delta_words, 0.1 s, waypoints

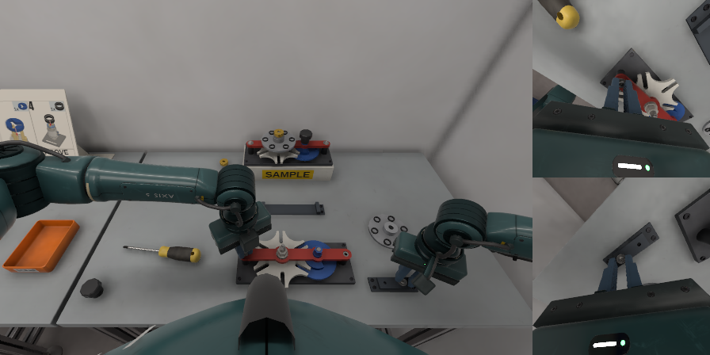R 306 532 211, 0 100 -2, -89 1 45, 16. L -48 498 259, 0 100 1, 86 0 50, 10. Base. Head 0 46. Camera 566, 0 72 70, 100 0 0

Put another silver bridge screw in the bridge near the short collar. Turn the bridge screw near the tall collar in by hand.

R down 7 tipaway 0 close 1 L right 0 tipaway 0 close 10 B500500500 E505495
